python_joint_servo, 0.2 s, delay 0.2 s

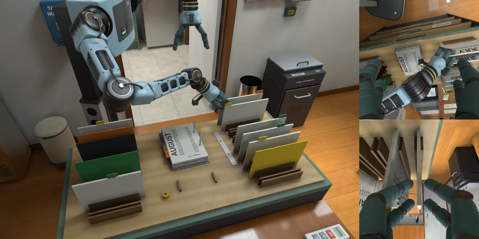R joints 46 47 -68 103 33 -46 -51, 577 -133 145, 64 29 -71, -41 91 0, 16, tips 18 -16 131, 19 16 131, -19 16 131, -19 -16 131. L joints 117 13 -100 95 -64 71 91, 418 -71 372, 5 -23 -97, 97 23 0, 112, tips 19 66 131, 19 -66 131, -19 -66 131, -19 66 131. Torso joints 843. Base. Camera 534 -999 768, -14 75 -65, 99 17 -2
right.servo_j([0.799, 0.814, -1.185, 1.789, 0.569, -0.805, -0.893])
right.gripper.move(0.016)
right.move_thumb(0.018, -0.016, 0.131)
right.move_index(0.019, 0.016, 0.131)
right.move_middle(-0.019, 0.016, 0.131)
right.move_ring(-0.019, -0.016, 0.131)
left.servo_j([2.048, 0.230, -1.747, 1.655, -1.118, 1.247, 1.593])
left.gripper.move(0.112)
left.move_thumb(0.019, 0.066, 0.131)
left.move_index(0.019, -0.066, 0.131)
left.move_middle(-0.019, -0.066, 0.131)
left.move_ring(-0.019, 0.066, 0.131)
torso.move(0.843)
base.move(0.000, 0.000, 0.000)

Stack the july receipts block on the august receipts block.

right.servo_j([0.800, 0.814, -1.185, 1.789, 0.571, -0.804, -0.893])
right.gripper.move(0.002)
right.move_thumb(0.018, -0.009, 0.131)
right.move_index(0.019, 0.007, 0.131)
right.move_middle(-0.019, 0.009, 0.131)
right.move_ring(-0.019, -0.009, 0.131)
